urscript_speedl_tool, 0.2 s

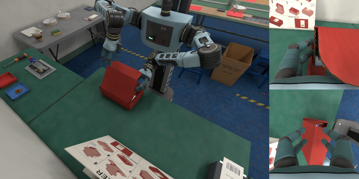R -145 445 576, -25 97 -3, 41 13 90, 42, tips 19 -29 131, 19 29 131, -19 29 131, -19 -29 131. L 6 562 459, -51 34 -79, -85 -6 53, 0, tips 19 6 130, 19 -6 130, -19 -6 131, -19 6 130. Base. Camera 1489, -1 78 63, 100 1 0

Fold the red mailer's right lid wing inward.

speedl(in_tool([-0.156, -0.057, 0.016, -0.33, -0.50, 0.43]), a=5) # right
rq_move(186) # right
set_thumb([0.000, 0.004, 0.002]) # right
set_index([0.000, 0.000, 0.000]) # right
set_middle([0.000, 0.000, 0.000]) # right
set_ring([0.000, 0.000, 0.000]) # right
speedl(in_tool([0.000, 0.000, 0.000, 0.00, 0.00, 0.00]), a=5) # left
rq_move(254) # left
set_thumb([0.000, 0.030, 0.027]) # left
set_index([0.000, -0.035, 0.062]) # left
set_middle([0.000, -0.030, 0.053]) # left
set_ring([0.000, 0.036, 0.051]) # left
set_base([0.000, 0.000, 0.00])
